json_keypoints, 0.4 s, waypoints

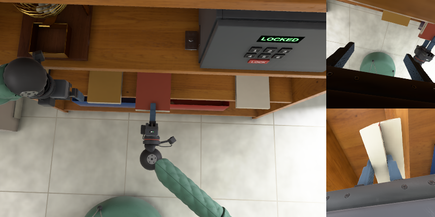R 704 -161 550, 100 0 0, 0 0 -100, 28. L 680 113 791, 0 0 -100, 0 -100 0, 110. Camera 520 -206 1550, 18 1 -98, 3 -100 0
{"right": {"points": [584.1, -160.6, 550.4, 704.2, -161.0, 574.3, 704.1, -160.8, 526.4]}, "left": {"points": [680.6, 113.2, 910.6, 680.4, 48.4, 790.5, 680.3, 178.4, 790.7]}}

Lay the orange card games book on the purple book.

{"right": {"points": [584.3, -160.7, 546.9, 704.5, -161.1, 578.1, 704.2, -160.8, 514.3]}, "left": {"points": [680.6, 113.3, 910.4, 680.4, 48.4, 790.4, 680.4, 178.4, 790.5]}}
